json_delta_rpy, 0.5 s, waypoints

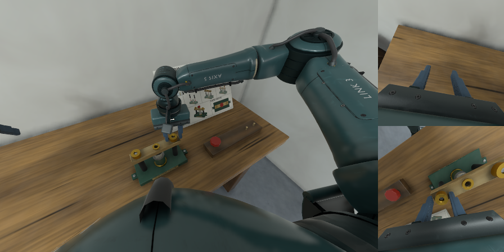R 405 -12 143, 1 0 -100, -9 100 0, 39. L 449 497 206, 55 19 -81, 34 -94 1, 50. Base. Head -11 46. Camera 108 -15 499, 68 -13 -72, -18 -98 0

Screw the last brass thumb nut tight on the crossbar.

{"right": {"position": {"x": 0.3, "y": -0.4, "z": -0.6}, "rotation": {"roll": -0.5, "pitch": 0.1, "yaw": 65.4}}, "left": {"position": {"x": 0.1, "y": 0.2, "z": 0.2}}, "base": {"forward": -0.2, "left": -0.2, "turn_left": 0.0}, "head": {"pan": 0.1, "tilt": 0.0}}
